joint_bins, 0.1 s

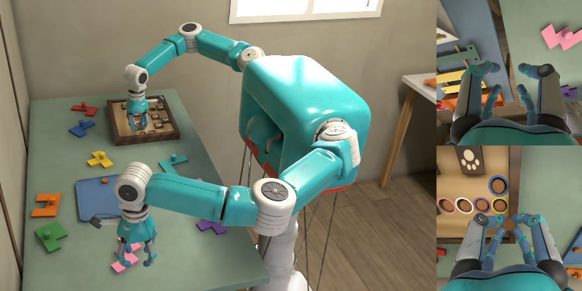R joints 59 81 -68 103 89 -76 -8, 432 -422 70, 0 0 -100, 74 67 0, 18, tips 0 -16 122, 15 0 122, 0 16 122, -16 0 122. L joints 79 52 -63 66 -93 96 -29, 577 321 177, 0 1 -100, 52 -85 -1, 45, tips 0 29 123, 29 0 123, 0 -29 123, -29 0 123. Torso joints 476. Base. Camera 696 1074 993, -31 -77 -55, -94 33 6

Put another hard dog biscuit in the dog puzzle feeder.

130 144 121 129 137 135 114 7 128 128 128 128 128 128 128 128 128 128 128 128 130 129 129 128 129 130 128 90 128 128 128 128 128 128 128 128 128 128 128 128 123 128 128 128
